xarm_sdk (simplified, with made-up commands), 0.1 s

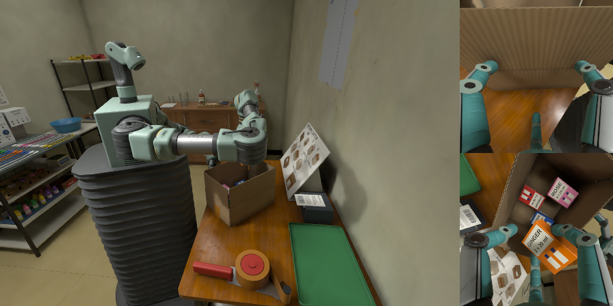R 460 -111 249, 0 0 -100, -35 94 0, 61, tips 0 -44 146, 33 17 147, -32 16 147. L 382 3 101, 26 -81 -53, -74 -52 43, 135, tips 0 75 147, 66 -38 146, -65 -38 147. Base. Camera 182 -881 662, 23 87 -44, 96 -27 -3
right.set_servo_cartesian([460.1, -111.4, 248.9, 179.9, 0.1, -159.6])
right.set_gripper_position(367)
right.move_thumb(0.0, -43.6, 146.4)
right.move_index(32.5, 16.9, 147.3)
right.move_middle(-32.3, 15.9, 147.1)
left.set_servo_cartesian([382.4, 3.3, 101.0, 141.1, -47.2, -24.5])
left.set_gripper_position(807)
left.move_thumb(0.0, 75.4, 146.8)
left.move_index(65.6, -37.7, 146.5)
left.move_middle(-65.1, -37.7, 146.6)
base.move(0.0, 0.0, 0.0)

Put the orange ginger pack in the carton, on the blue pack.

right.set_servo_cartesian([460.3, -111.5, 235.7, 179.9, 0.1, -159.6])
right.set_gripper_position(281)
right.move_thumb(0.0, -43.7, 146.4)
right.move_index(19.4, 14.8, 144.6)
right.move_middle(-19.0, 14.0, 143.8)
left.set_servo_cartesian([382.4, 3.5, 101.0, 141.2, -47.2, -24.5])
left.set_gripper_position(811)
left.move_thumb(0.0, 75.5, 146.8)
left.move_index(66.0, -38.4, 146.8)
left.move_middle(-65.4, -38.0, 146.4)
base.move(0.1, 0.0, 0.0)
